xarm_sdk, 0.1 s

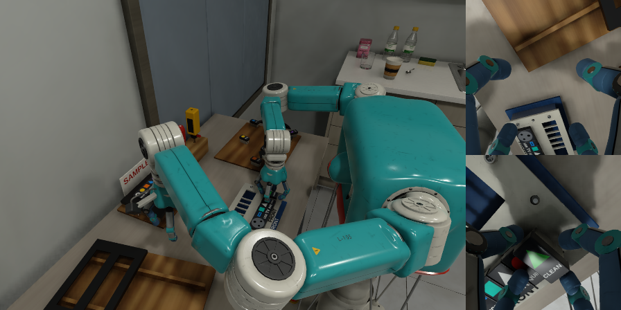R 324 -42 75, 1 -2 -100, -98 21 -1, 49, tips 0 -31 123, 26 0 121, 0 31 123, -28 0 122. L 518 275 246, 0 0 -100, 96 26 0, 76, tips 0 45 123, 44 0 123, 0 -45 123, -44 0 123. Base. Camera 291 684 757, 18 -79 -59, -98 -22 0
right.set_servo_cartesian([324.0, -42.0, 74.8, -179.4, -0.9, -102.4])
right.set_gripper_position(331)
right.move_thumb(0.0, -31.5, 123.4)
right.move_index(26.2, 0.0, 121.1)
right.move_middle(0.0, 31.0, 123.1)
right.move_ring(-28.0, 0.0, 121.8)
left.set_servo_cartesian([517.7, 274.9, 246.1, -179.7, 0.1, 105.3])
left.set_gripper_position(514)
left.move_thumb(0.0, 44.9, 123.2)
left.move_index(44.1, 0.0, 123.1)
left.move_middle(0.0, -44.8, 123.1)
left.move_ring(-44.3, 0.0, 123.2)
base.move(0.0, 0.0, 0.0)

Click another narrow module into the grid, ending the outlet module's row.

right.set_servo_cartesian([324.1, -42.5, 86.1, -179.3, -0.9, -102.4])
right.move_thumb(0.0, -31.2, 123.4)
right.move_index(26.6, 0.0, 121.1)
right.move_middle(0.0, 31.2, 123.0)
right.move_ring(-30.2, 0.0, 122.3)
left.set_servo_cartesian([517.6, 274.9, 246.1, -179.7, 0.1, 105.3])
left.set_gripper_position(515)
left.move_thumb(0.0, 44.2, 123.0)
left.move_index(44.4, 0.0, 123.1)
left.move_middle(0.0, -45.1, 123.1)
left.move_ring(-44.6, 0.0, 123.2)
base.move(0.2, 0.0, 0.0)
